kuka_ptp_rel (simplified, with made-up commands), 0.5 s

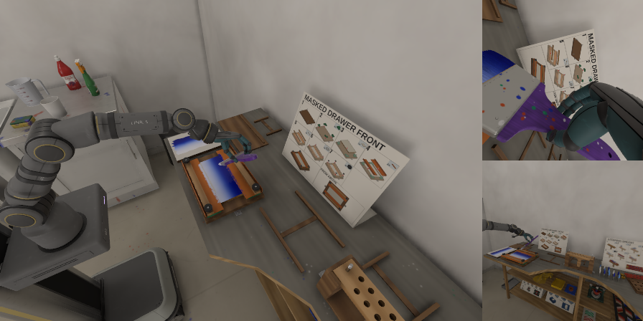R joints 12 36 9 68 -47 29 14, 686 -134 203, 19 -50 -84, 98 5 19, 27, tips 11 20 104, 17 59 105, 4 61 105. Torso joints 513. Base. Camera 478 -608 703, 28 65 -71, 89 -45 -5

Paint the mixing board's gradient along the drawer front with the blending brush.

PTP_REL {A1 -6.43, A2 3.92, A3 -0.92, A4 -6.45, A5 -1.08, A6 4.14, A7 3.68}
GRIP(12.1)
SET_middle({middle_x -0.3, middle_y -1.2, middle_z -0.9})
